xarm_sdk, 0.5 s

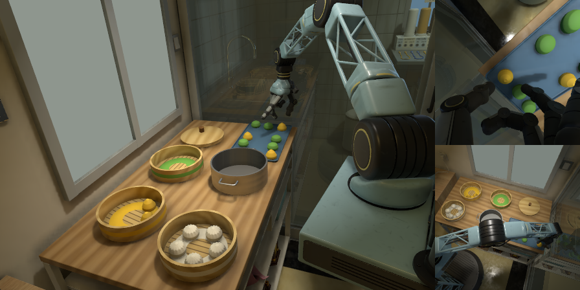R 608 -633 95, 2 4 -100, 50 87 4, 53, tips 0 -38 176, 30 128 154, 0 39 179, -30 -25 119. Camera 11 672 654, 55 -70 -45, -81 -58 -8
arm.set_servo_cartesian([608.4, -632.8, 94.7, 177.7, -0.1, 150.3])
arm.set_gripper_position(298)
arm.move_thumb(0.0, -38.0, 175.9)
arm.move_index(30.3, 128.0, 153.8)
arm.move_middle(0.0, 38.6, 178.5)
arm.move_ring(-30.3, -25.3, 119.3)

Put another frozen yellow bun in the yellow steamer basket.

arm.set_servo_cartesian([608.8, -638.5, 82.7, 178.1, 0.3, 149.8])
arm.set_gripper_position(300)
arm.move_thumb(0.0, -38.5, 176.0)
arm.move_index(30.3, 128.3, 153.5)
arm.move_middle(0.0, 38.7, 178.4)
arm.move_ring(-30.3, -25.2, 119.2)
